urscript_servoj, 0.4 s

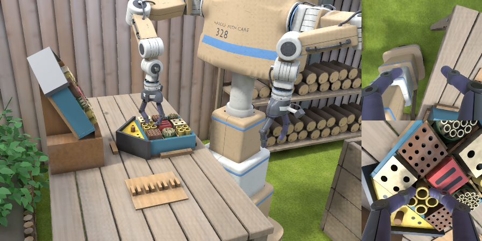R joints 88 15 -118 89 -61 -2 54, 382 -165 93, 0 1 -100, -34 94 1, 20, tips 0 -18 146, 0 19 146. L joints 105 54 -118 127 -72 -2 -29, 299 332 190, 0 -1 -100, 99 -15 0, 68, tips 0 42 146, 0 -42 146. Torso joints 609. Base. Camera 1210 781 715, -65 -62 -44, -70 71 4
servoj([1.5289, 0.2564, -2.0564, 1.5529, -1.0631, -0.0405, 0.9505]) # right
rq_move(215) # right
set_thumb([0.000, -0.018, 0.146]) # right
set_index([0.000, 0.019, 0.146]) # right
servoj([1.8320, 0.9464, -2.0542, 2.2098, -1.2572, -0.0382, -0.4984]) # left
rq_move(117) # left
set_thumb([0.000, 0.042, 0.146]) # left
set_index([0.000, -0.042, 0.146]) # left
set_torso([0.609])
set_base([0.000, 0.000, 0.0000])

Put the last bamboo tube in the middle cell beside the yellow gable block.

servoj([1.5310, 0.2576, -2.0553, 1.5539, -1.0635, -0.0401, 0.9504]) # right
set_thumb([0.000, -0.019, 0.146]) # right
set_index([0.000, 0.020, 0.146]) # right
set_thumb([0.000, 0.043, 0.146]) # left
set_base([0.000, 0.000, -0.0001])
